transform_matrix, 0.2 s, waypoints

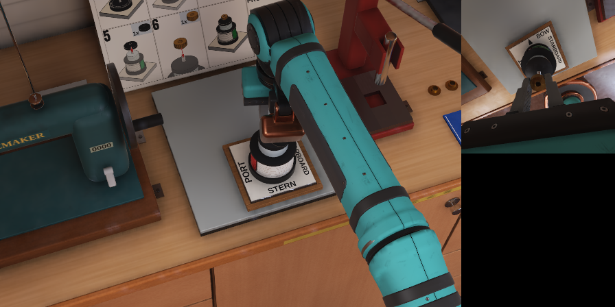R 720 131 184, 0 0 -100, -10 -100 0, 24. Camera -4 323 1222, 54 -9 -84, -17 -99 -1
matrix: 0.995 -0.098 0.000 0.720 -0.098 -0.995 0.004 0.131 -0.001 -0.004 -1.000 0.184; gripper: 0.024

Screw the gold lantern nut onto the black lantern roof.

matrix: 0.995 -0.096 0.002 0.721 -0.096 -0.995 -0.004 0.129 0.002 0.004 -1.000 0.179; gripper: 0.000
